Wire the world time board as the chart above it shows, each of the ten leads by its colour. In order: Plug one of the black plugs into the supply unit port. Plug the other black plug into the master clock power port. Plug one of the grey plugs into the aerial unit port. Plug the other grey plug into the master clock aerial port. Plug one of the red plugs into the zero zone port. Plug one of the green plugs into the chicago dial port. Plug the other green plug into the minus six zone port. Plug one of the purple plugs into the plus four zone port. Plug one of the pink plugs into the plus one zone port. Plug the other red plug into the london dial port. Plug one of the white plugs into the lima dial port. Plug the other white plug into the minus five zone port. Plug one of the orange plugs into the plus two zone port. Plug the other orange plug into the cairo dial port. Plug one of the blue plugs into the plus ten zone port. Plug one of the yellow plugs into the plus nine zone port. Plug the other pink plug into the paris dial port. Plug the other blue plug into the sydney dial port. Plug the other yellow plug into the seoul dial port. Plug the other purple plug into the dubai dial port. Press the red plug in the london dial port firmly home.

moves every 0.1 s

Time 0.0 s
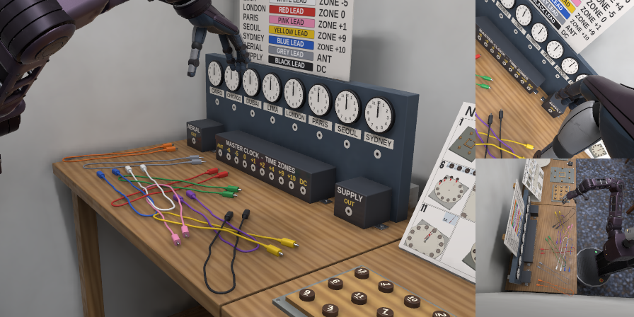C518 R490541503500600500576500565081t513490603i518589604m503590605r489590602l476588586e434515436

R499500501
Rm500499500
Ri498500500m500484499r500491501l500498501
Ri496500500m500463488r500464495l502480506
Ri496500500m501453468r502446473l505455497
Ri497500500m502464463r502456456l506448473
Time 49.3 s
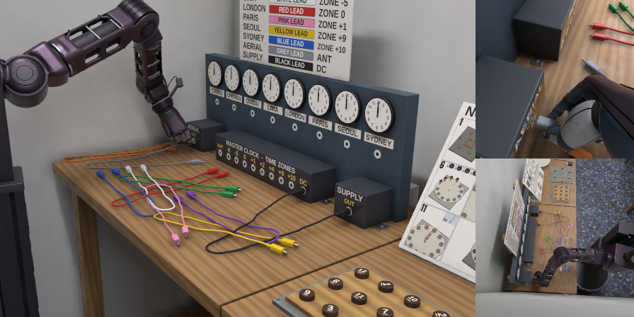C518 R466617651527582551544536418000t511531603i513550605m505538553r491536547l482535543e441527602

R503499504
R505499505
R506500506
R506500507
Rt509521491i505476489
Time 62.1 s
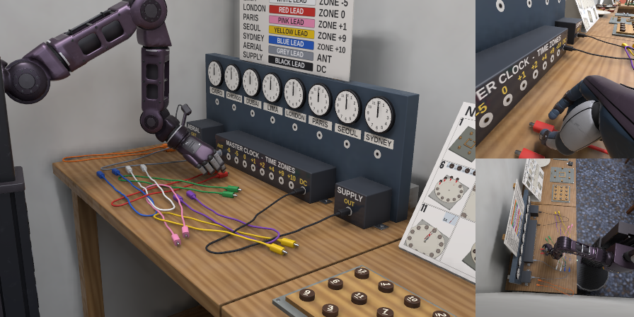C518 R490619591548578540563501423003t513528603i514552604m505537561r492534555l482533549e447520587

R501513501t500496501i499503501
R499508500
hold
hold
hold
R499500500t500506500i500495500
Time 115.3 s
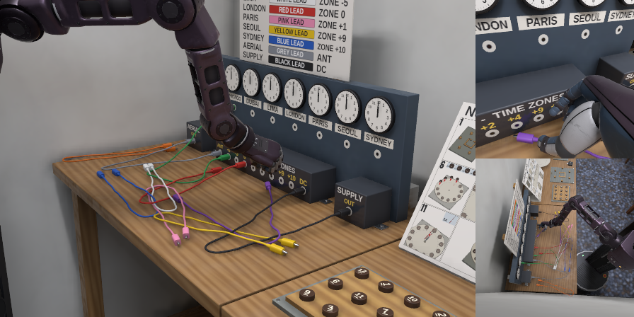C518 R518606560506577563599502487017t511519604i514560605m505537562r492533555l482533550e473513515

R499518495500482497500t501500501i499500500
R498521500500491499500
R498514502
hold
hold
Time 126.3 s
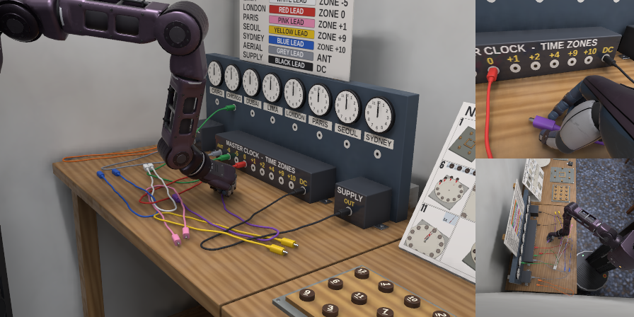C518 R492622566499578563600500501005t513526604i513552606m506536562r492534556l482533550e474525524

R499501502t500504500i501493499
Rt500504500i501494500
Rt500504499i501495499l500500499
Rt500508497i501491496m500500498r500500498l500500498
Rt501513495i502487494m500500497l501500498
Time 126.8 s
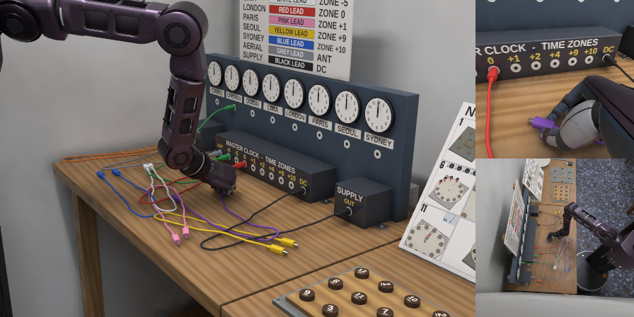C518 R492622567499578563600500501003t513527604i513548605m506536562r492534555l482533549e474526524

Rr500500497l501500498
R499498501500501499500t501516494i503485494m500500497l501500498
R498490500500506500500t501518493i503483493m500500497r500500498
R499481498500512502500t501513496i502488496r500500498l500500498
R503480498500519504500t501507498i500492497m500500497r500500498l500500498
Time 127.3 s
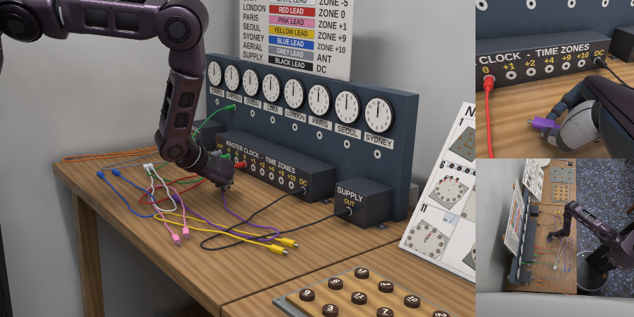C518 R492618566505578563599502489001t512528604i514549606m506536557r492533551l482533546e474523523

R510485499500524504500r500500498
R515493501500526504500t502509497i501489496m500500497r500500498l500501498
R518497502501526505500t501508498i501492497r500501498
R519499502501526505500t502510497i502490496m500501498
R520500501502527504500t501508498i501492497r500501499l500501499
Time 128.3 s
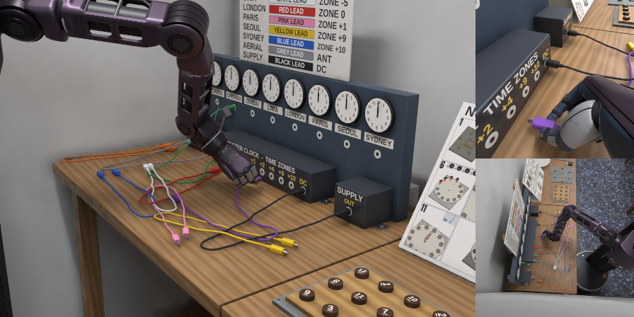C518 R511618568542578546556517419003t513528604i514549605m506537553r492535547l482535543e475526528

R501502502i501492497
hold
hold
R499499500500500500500
R500499501
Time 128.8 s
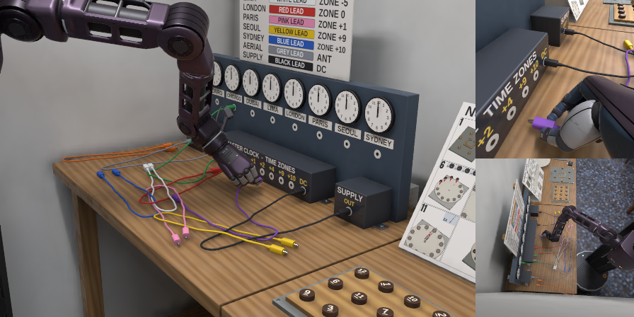C518 R511618568543578545554517418003t513528604i513549605m506537553r492535547l482535543e475527529

R503499503500502500500t501507498i501493498
R506498505500503500500
R507497507500504500500m500500501r500500501l500499501
R507497507500504500500i501493498
R506498506t501506499
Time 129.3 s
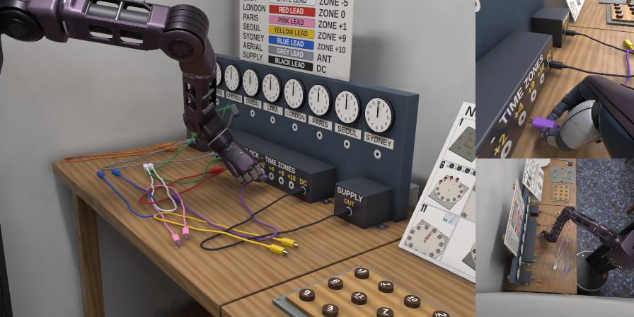C518 R515617570545578542550517415003t513528604i513549606m506537554r492535548l482534544e475528531

R505498504m500500501
R504499504
R503500503
R502500502
Rt502507498l501500501
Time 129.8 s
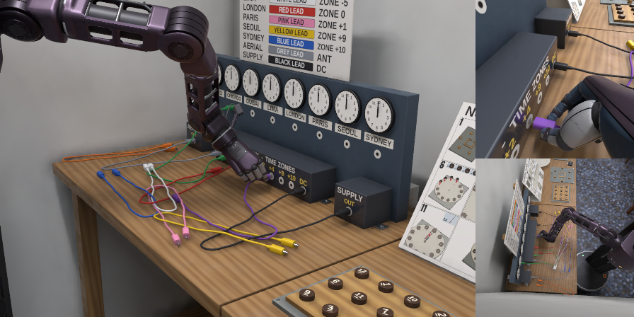C518 R516617571545578542550517415003t512528604i513549606m506537555r492535548l482534544e474529532

Rt503508497i502491497l501500500
Rt503509497i502490497m500500499
Rt503510497i502489496r499501499l500501499
R500499502t503516494i503482492
R501499503t504523490i504476488
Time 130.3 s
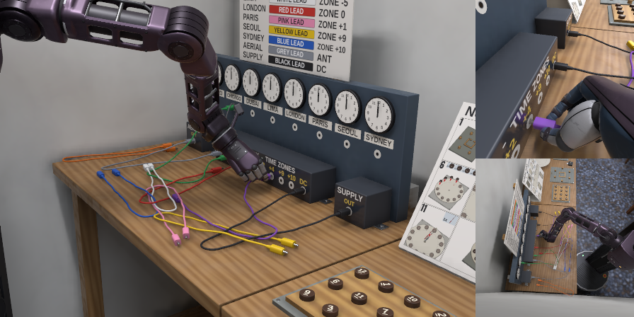C518 R517617572545578542550517415002t512528604i514548605m506537554r491536548l482535543e474529532

R503499505m500500499
R503500505t504523490
R503500505t505523490i505476488r500500499
Rl500500499
hold
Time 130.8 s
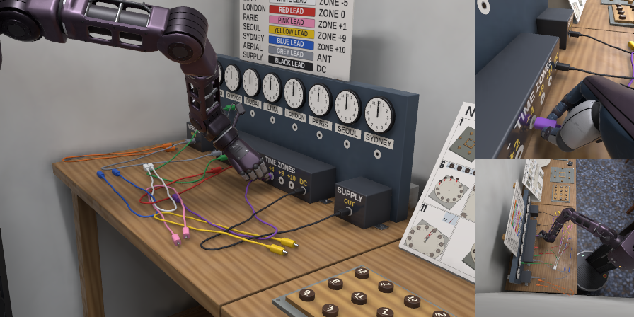C518 R517617572545579542549517415001t512529604i513549605m506537553r491536547l481535543e474530533

hold
R503500505
R504500507
R505500508
R506501508
R505501508
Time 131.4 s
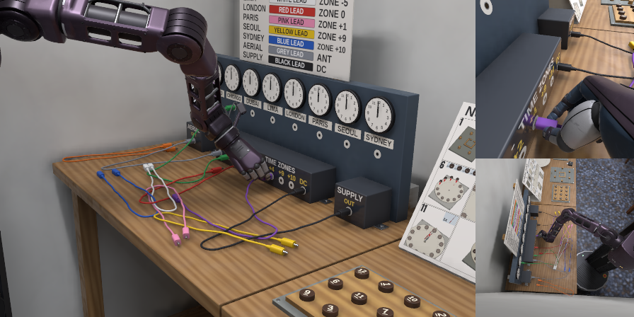C518 R518617573545579542549517415001t510530603i513549605m506537553r491536547l481535543e474530533

Rt508522491
hold
hold
hold
R500500502t504511496i502487495
R499500499500500500500t500499500i500499500
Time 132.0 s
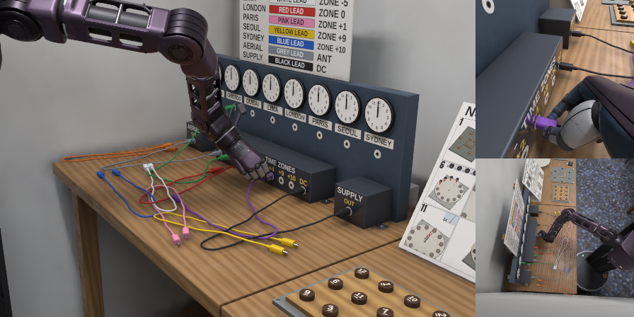C518 R518617573545579542549517415001t511530603i513550606m506537553r491536547l481535543e474530533

R499499499t500498500i500502500
R499496499t500496500i500504500
R494487497t500491500i499510499m500500502r500500501l500500501
R489476494t501490500i500509499m500498503r501497503l501497503
R485465491t501494501i500506500m500499506r500498505l500499503
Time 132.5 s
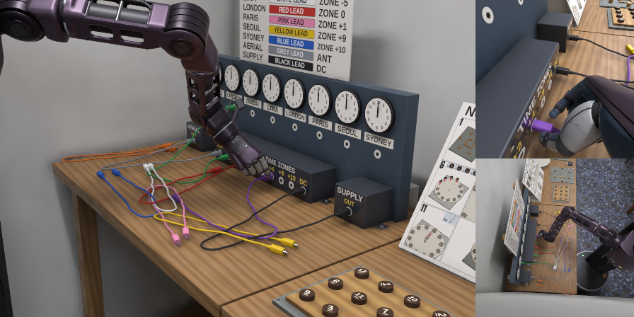C518 R516612572545579542549517415014t511521604i512559605m506537555r491535548l481534544e475526530

R483457489i500501500r500499503l501499505
R481452488m499500505r500500502
R481452488m499501504r500501503l501499503
R482455489l500499502
R485461491499500500500r500500503l500500501e493471484
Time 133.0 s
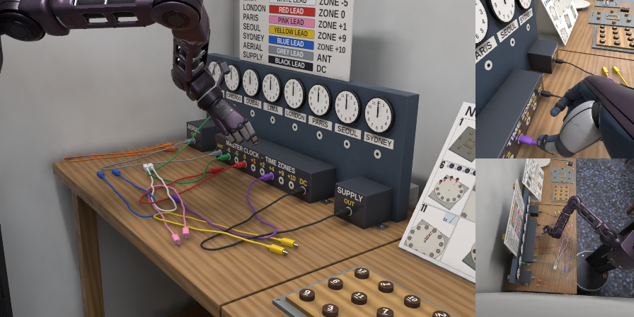C518 R508589566545579542549517415016t512519605i513560605m505536562r492535553l482533549e473511516

R491476495l500500501
R496491499
hold
hold
hold
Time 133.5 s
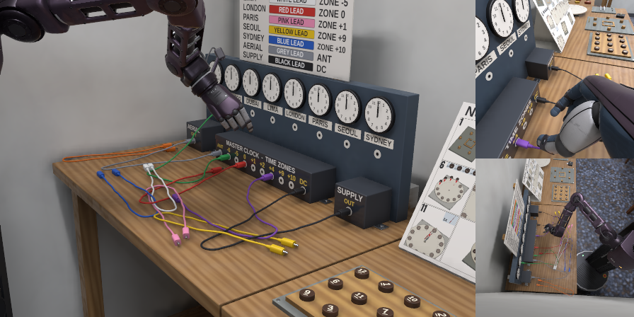C518 R506583564545579541549516415016t512519605i513560605m505537562r492534555l482533550e472506514

R498502500
R499508500e500507500
R499516500e500516500
R499523501e500523500
R499527501e501526502
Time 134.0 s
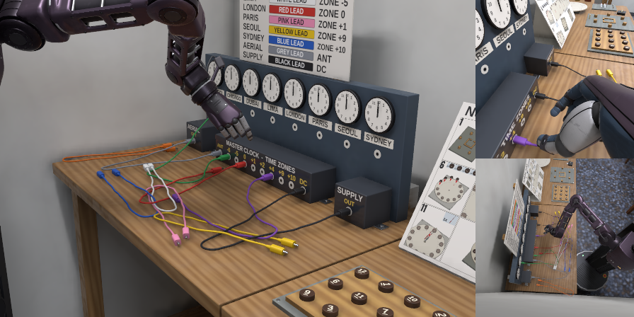C518 R505589564545579541549517415016t512519605i513560605m505537562r492534555l482533550e472512515

R499528501e501526502
R499526500e501525501
R499519500e500520499
R499517500e500518500
R499517500e500518500
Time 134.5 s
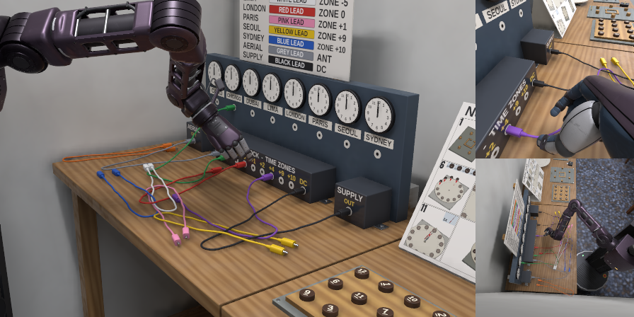C518 R505602564545579541549516415016t512519605i513560605m505537562r492534555l482533550e472523515

R499513501e499516498
Re499509498
R499500500
hold
hold
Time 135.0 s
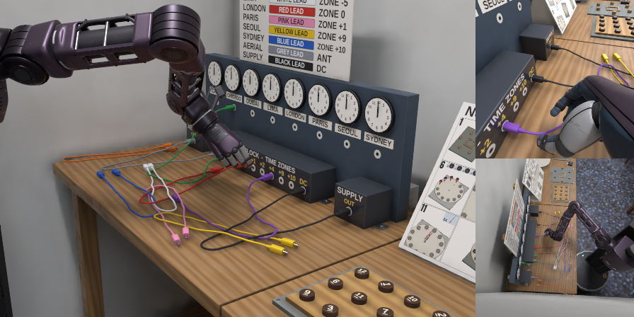C518 R505605564545579541549516415016t512519605i513560605m505537562r492534555l482533550e472527514

hold
hold
R499502496500503501500
R498507488499508503500
R497512477497514506500e500496503
R494515467495521509500e500493506
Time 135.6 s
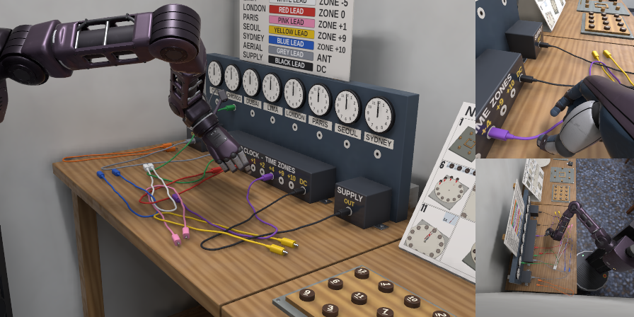C518 R505608559546582535539517410016t512519605i513560605m505537562r492534555l482533550e472527515

R491515458494528510500e500492507
R487514453494534509500e501493510
R483512449493539508500e502494513
R478509450491544507500e502494514
R474504454490546504500e502496517
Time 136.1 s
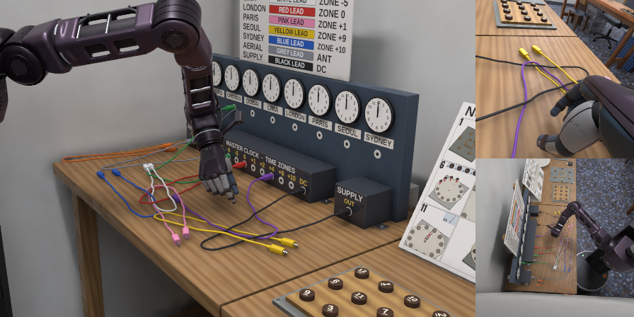C518 R499615536544590502485510402016t512519605i513560605m505537562r492534555l482533550e472523520

R472500461490547502500e501495516
R471497469490548499500e502498518
R472496479490546497500e502500518
R474496487489542496500e502502517
R478496493490537495500e502504515
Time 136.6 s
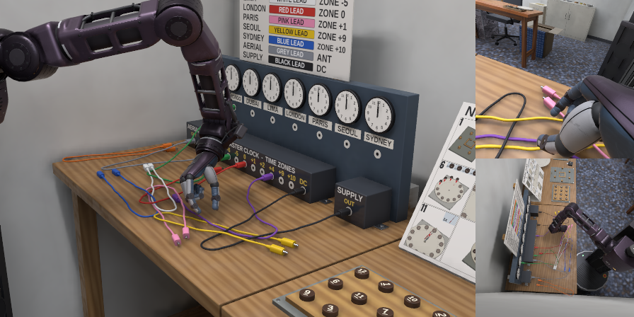C518 R485614518527586457418497443016t512519605i513560605m505537562r492534555l482533550e473521529

R482497498492532495500e501502512
R487498501494525495500e501503510
R491499503495518497500e501504508
R494500502497511498500e501504504
Re501503501
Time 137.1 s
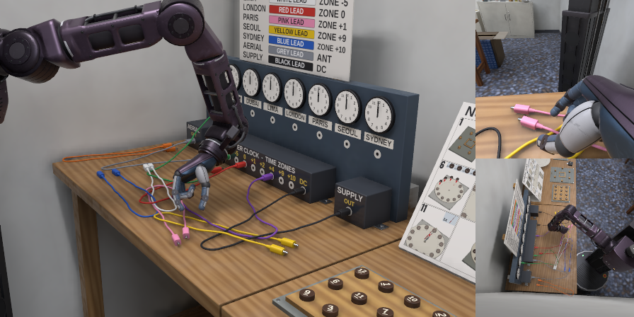C518 R477613517508578438401500487016t512519605i513560605m505537562r492534555l482533550e473522534

hold
R499499500500500500500
hold
hold
R497504490t501503500i500498500
R494510481t501511497i501490498m500500499r500500499l500500499
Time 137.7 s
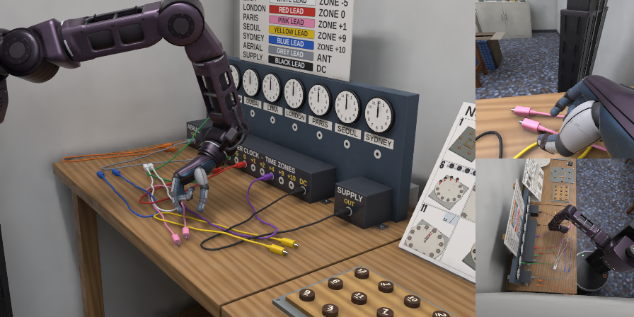C518 R477614514507578438401500489015t512521605i513559605m505537562r492534555l482533550e473522534

R494514479t501505499i501496499m501500500r500500501l501500500
R495515483t501513497i501488497m500500498r500500499l500500499
R497514491t500500501i500499500m500500501r500500501l500500501
R497513497t501507498i501493498m500500499r500500498l500500499
R499508500499499499500t499491502i499507502m500500502r500500501l500500501
